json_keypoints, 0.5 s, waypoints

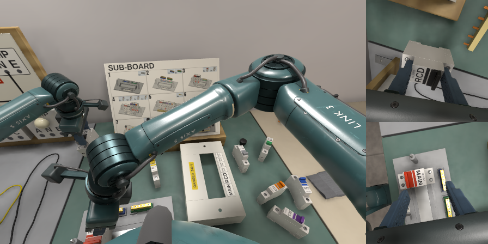R 266 153 142, 1 38 -92, 100 7 4, 62. L 542 282 114, 14 15 -98, -99 -2 -15, 47. Base. Head -7 43. Camera 112 -10 540, 73 -9 -68, -13 -99 0
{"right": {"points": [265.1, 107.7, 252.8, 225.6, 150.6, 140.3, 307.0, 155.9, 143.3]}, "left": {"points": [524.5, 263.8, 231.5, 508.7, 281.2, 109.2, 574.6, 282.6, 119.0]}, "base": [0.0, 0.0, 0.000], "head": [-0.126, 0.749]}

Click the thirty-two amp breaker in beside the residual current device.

{"right": {"points": [340.2, -43.3, 265.5, 328.2, -28.3, 140.2, 404.4, -8.4, 161.9]}, "left": {"points": [395.1, 219.8, 272.9, 391.7, 231.8, 150.2, 447.4, 228.0, 161.6]}, "base": [-0.1, 0.1, 0.000], "head": [-0.128, 0.749]}
